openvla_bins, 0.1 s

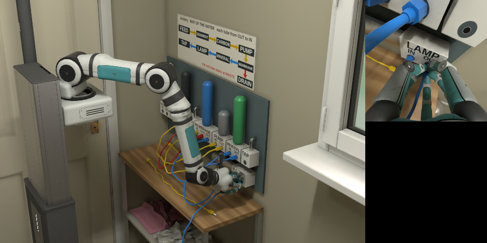R 229 257 2142, 69 20 69, 31 78 -54, 8, tips 0 -10 144, 11 -3 144, 5 11 144, -7 13 146, -12 -6 146. Base. Camera 1956, -1 -93 -38

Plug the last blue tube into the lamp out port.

128 128 128 128 128 128 50 128 128 128 128 128 128 128 128 128 128 128 128 128 128 128 128 128 128
